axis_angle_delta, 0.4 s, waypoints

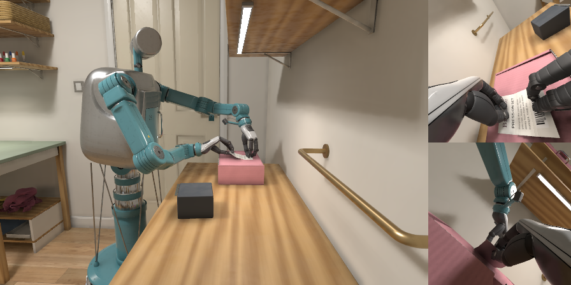R 520 -43 112, 88 1 -48, 48 1 88, 0, tips 15 41 124, 20 51 126, 4 52 125. L 603 -44 100, -2 3 -100, -54 84 3, 3, tips 15 -37 125, 21 -55 125, 4 -56 125. Base. Camera 518 -1210 378, -6 98 -19, 100 6 0

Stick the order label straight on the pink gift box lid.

right position: 0.1 0.0 -0.1; gripper: 0.0; thumb: 0.2 1.4 -0.5; index: 0.0 -1.2 -0.5; middle: 0.0 -0.4 -0.3
left position: 0.0 0.0 -0.8; gripper: 0.4; thumb: 0.0 0.0 0.0; index: 0.1 -0.2 0.0; middle: 0.0 0.0 0.0
base: 0.0 0.0 0.0
